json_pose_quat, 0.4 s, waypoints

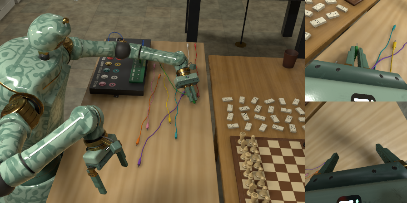R 489 -444 992, 32 -13 -94, -38 -92 -1, 110. L 745 240 791, 37 -73 -58, -89 -45 0, 10. Base. Camera 663 -1176 1840, -6 79 -60, 100 8 1
{"right": {"position": [0.489, -0.444, 0.992], "rotation": [0.031, 0.965, -0.193, 0.172], "gripper": 0.110}, "left": {"position": [0.745, 0.240, 0.791], "rotation": [0.240, 0.757, -0.464, 0.393], "gripper": 0.010}, "base": [0.000, 0.000, 0.000]}

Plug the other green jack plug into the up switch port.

{"right": {"position": [0.489, -0.444, 0.993]}, "left": {"position": [0.724, 0.264, 0.912], "rotation": [0.198, 0.770, -0.535, 0.286], "gripper": 0.000}}
